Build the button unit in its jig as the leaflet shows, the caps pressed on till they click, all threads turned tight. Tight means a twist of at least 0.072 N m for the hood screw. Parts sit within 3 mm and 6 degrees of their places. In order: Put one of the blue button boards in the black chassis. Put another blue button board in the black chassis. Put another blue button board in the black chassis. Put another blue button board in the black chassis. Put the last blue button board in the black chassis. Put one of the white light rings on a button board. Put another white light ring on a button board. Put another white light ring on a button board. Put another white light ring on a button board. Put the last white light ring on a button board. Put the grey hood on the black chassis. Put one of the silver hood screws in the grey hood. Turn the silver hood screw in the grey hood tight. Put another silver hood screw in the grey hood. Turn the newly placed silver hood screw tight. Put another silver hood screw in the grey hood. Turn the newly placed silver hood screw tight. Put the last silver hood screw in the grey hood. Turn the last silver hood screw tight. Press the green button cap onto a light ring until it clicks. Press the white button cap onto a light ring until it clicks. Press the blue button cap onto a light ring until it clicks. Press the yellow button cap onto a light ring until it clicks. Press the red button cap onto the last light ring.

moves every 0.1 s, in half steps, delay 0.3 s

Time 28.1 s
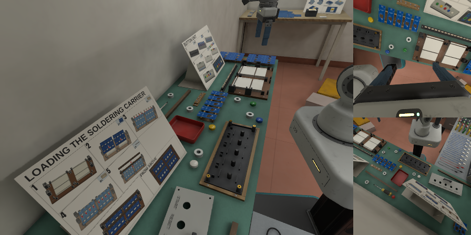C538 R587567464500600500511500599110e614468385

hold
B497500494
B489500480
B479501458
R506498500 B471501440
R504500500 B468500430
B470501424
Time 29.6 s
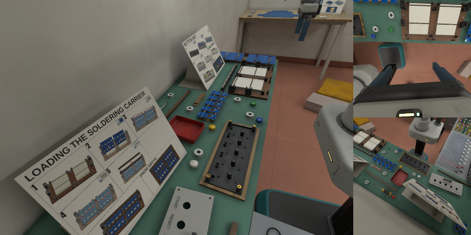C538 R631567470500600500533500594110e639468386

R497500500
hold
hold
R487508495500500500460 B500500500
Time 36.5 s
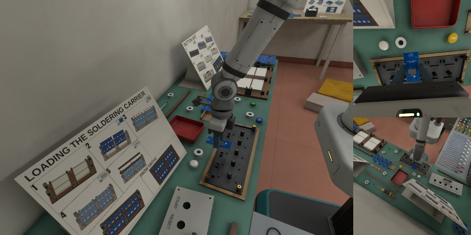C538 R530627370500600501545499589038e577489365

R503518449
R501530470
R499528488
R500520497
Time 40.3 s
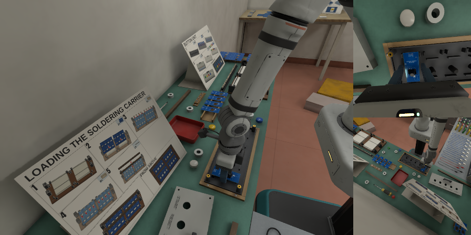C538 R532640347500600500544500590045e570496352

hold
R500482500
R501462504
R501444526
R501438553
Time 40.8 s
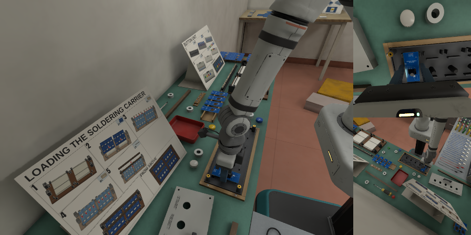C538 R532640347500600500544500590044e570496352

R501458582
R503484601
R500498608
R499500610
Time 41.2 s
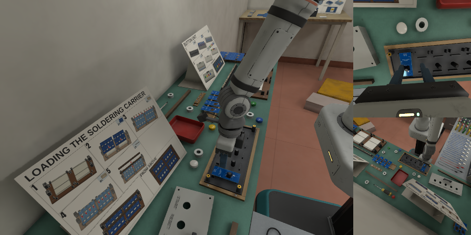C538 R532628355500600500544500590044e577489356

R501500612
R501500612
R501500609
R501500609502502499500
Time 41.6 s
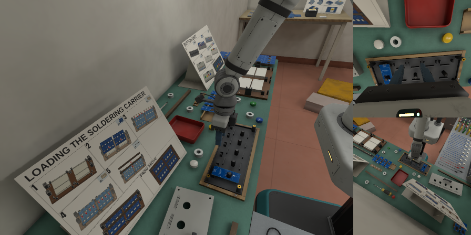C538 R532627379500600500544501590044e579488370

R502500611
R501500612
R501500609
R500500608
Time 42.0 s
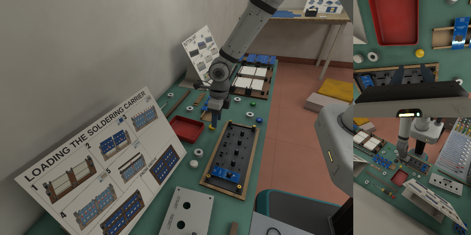C538 R532627403500600499545500590044e580490383

R501500602
R501502595
R500510573
R501520550
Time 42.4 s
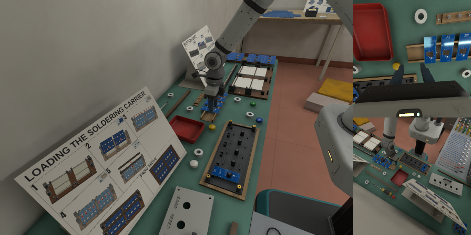C538 R532627427500600499545500589044e581494396

R500522524
R500520507
hold
hold
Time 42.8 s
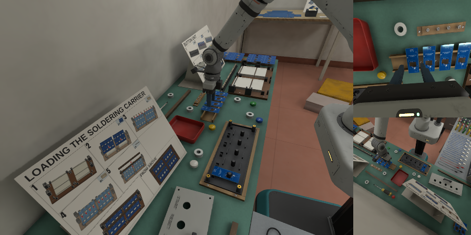C538 R532630441500600500545500589044e581500405

hold
hold
hold
R497510500
R497520500
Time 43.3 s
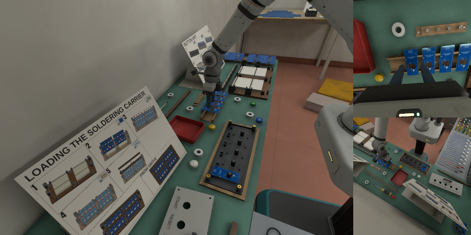C538 R533632442500600500545500589044e580501406

R498528501
R500528500
R500522500
R500514500
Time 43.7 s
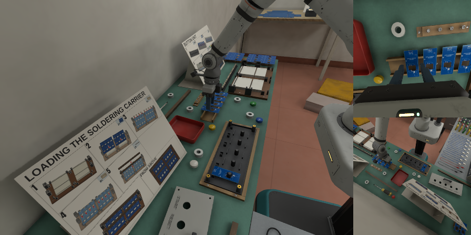C538 R532635442500600500545500589044e579503407

R500506500
hold
R500498500501500502487
hold
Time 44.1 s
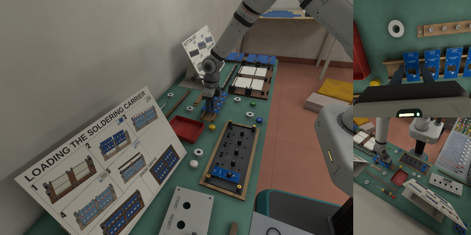C538 R532640442500600500545500589044e577506408

hold
hold
hold
hold
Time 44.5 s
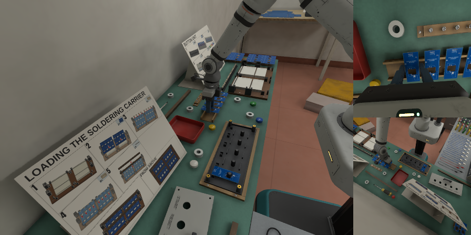C538 R532640442500600501545500589038e577506408

R502484499
R501466494500500500504
R501448477
R502440454
R506458425
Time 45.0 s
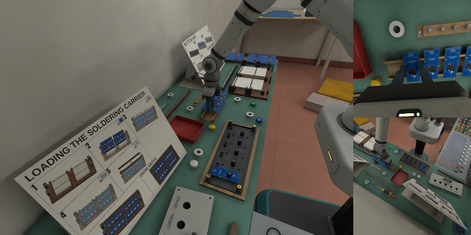C538 R532637442500600500545500589038e577505408

R508482407
R507496399
R508500397
R510500395497498500500
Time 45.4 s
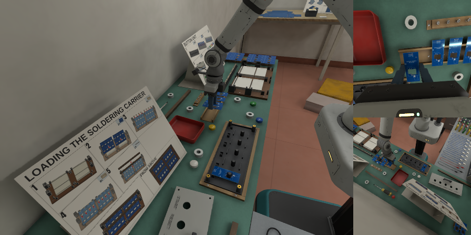C538 R533627429500600501545499589038e581496400

R508500397
R508500397
R508500397
R508500397
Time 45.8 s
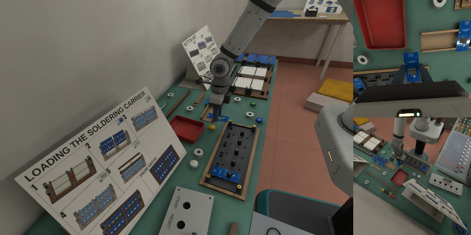C538 R535627406500600500544500590038e581491388

R508500397
R506500398
R507500402
R507504417
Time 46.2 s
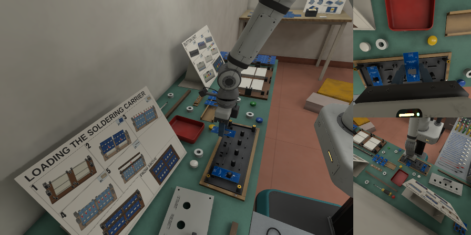C538 R536627384500600500544500590038e581487375

R504512433
R503524459
R502534479
R500532493
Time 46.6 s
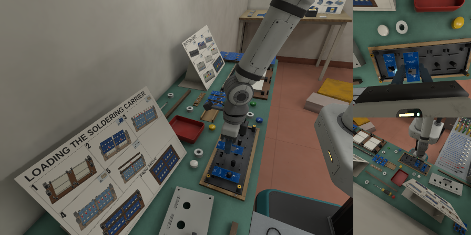C538 R538628364500600500544500590038e581486363

R499522498
R500510500
hold
hold
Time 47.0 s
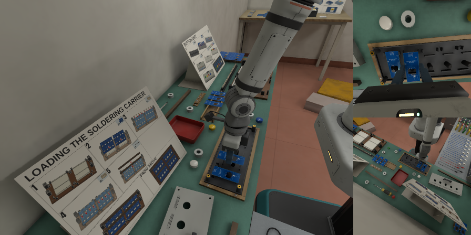C538 R538635360500600500544500590038e576490360

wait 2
R500502500
R498504501
R497506502
R498508501
R500508500
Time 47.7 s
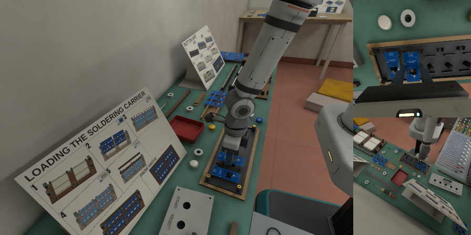C538 R538636360500600500544500590038e575491360

R499508498
R500508500
R500508500
R500508500
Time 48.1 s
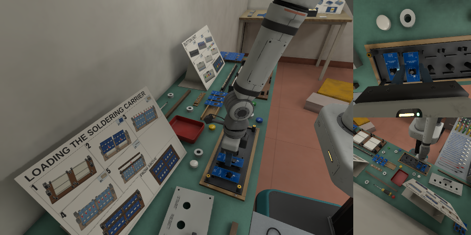C538 R538637360500600500544500590038e573492360

R500508500
R500506500
R500504500
R500502500500500500510
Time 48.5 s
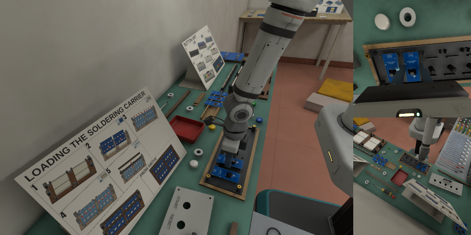C538 R538639360500600500544500590038e572494360

R500502500500500500506
hold
R500500500
hold
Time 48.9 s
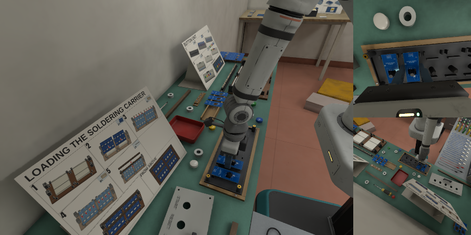C538 R538640360500600500544500590038e571494360

hold
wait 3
R500482500
R501462504
R501444526
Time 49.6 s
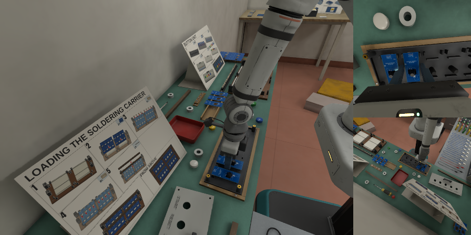C538 R538640360500600500544500590044e571494360

R500438552
R500458580
R501484599
R501498609
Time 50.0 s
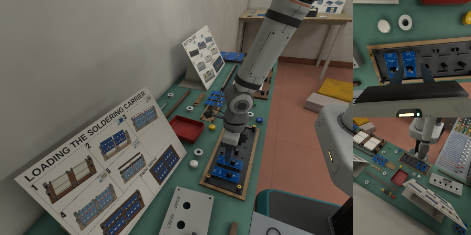C538 R538631364500600500544500590044e577489362

R501498612
R502498611503502500500
R501500609
R501502609
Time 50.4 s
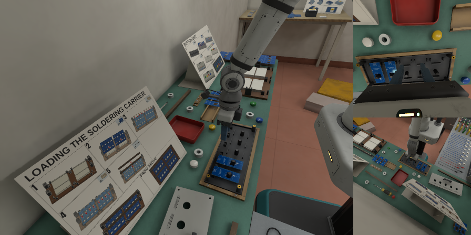C538 R538627385500600499544501590044e581487373

R499502610
R499500610
R501500609
R501500609
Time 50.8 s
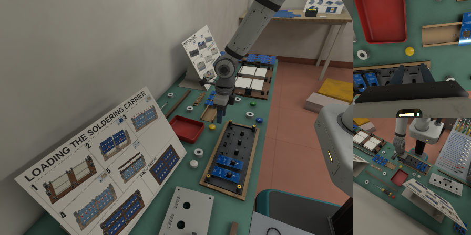C538 R538627409500600500545500589044e583489387

R501500609
R500500605
R500500593
R501510570
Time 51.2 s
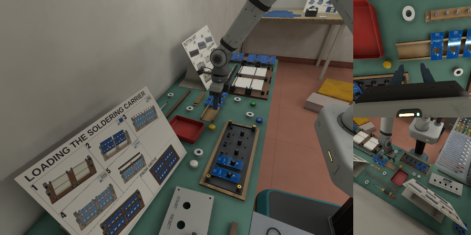C538 R538627434500600500545500589044e584493400

R500520549
R500524524
R500520507
R500510500
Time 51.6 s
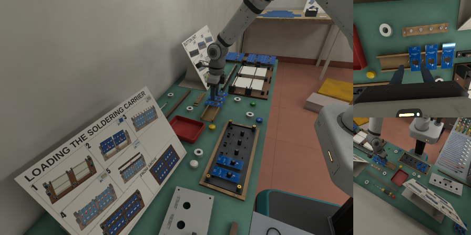C538 R538629452500600500545500589044e585499410

R500504500
hold
hold
hold
